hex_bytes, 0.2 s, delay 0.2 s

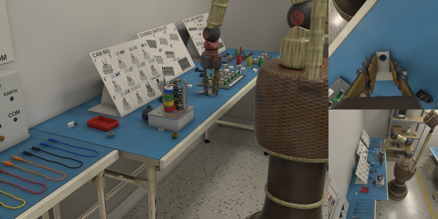R 214 592 1805, 1 100 -1, -95 0 -32, 29. Base. Camera 615, -1 35 93, 100 2 0

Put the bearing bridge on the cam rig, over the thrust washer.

83583E69F7FD80483ADA6800800800
